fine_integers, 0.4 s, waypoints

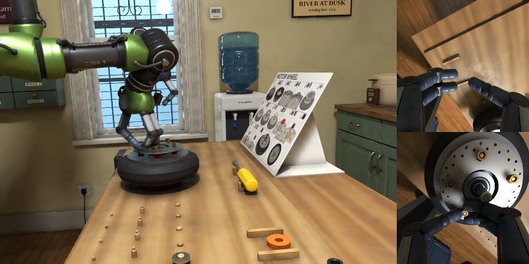R 403 -22 107, -1 1 -100, 82 -57 -1, 1, tips 0 -10 130, 12 8 131, -12 8 131. L 445 361 169, 0 0 -100, 87 -49 0, 16, tips 0 17 129, 12 -16 131, -12 -15 131. Base. Camera 486 -800 284, 7 98 -18, 100 -8 -4
40255,-2248,10730,-27806,-14457,35,118,0,-991,12962,1152,836,13103,-1152,838,13078,44493,36104,16922,27079,15925,-36,1578,0,1712,12945,1151,-1611,13096,-1151,-1542,13055,0,0,0

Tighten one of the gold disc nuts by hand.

40255,-2248,10530,-29162,-11624,-31,0,0,-298,12452,1151,335,12720,-1152,298,12697,44424,36069,16935,27084,15928,-31,1682,0,1744,12947,1151,-1601,13104,-1151,-1539,13020,-5,13,3
